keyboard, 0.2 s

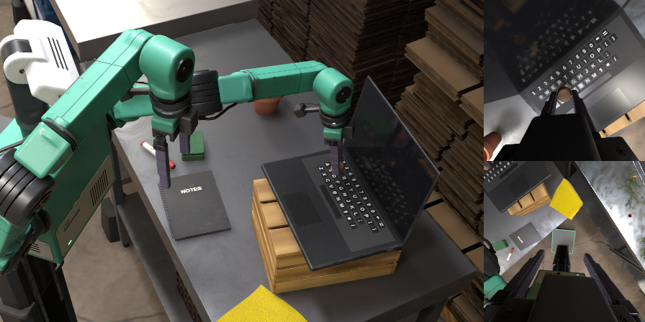R -98 842 807, 0 100 0, -32 0 -95, 80. L 255 1099 1062, 16 99 -4, -28 1 -96, 29. Camera 1328, 2 72 70, 100 -3 0

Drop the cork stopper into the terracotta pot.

L> a12 r15 w30 q3 l1 x6
